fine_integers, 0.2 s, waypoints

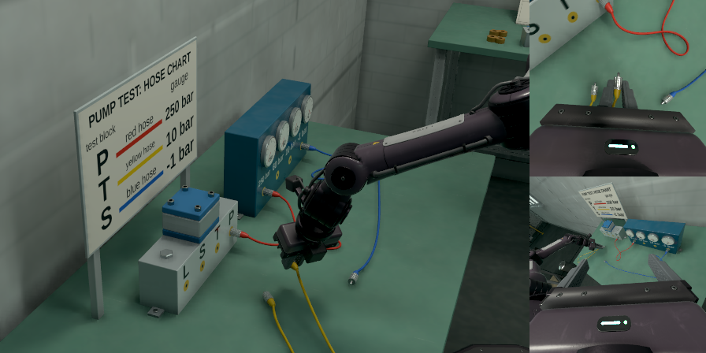R 360 -58 514, 44 75 -50, 66 -64 -38, 110. L 434 552 73, 41 -29 -86, -58 -81 0, 14. Base. Camera -76 1661 887, 41 -79 -46, -88 -48 4
36035,-5835,51363,-21578,-6520,-9585,11000,43404,55191,7298,27512,-8889,7422,1434,0,0,0

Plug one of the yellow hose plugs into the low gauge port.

36055,-5896,51330,-21568,-6511,-9594,11000,46450,45459,8298,28023,-7770,7500,38,-28,-3,1
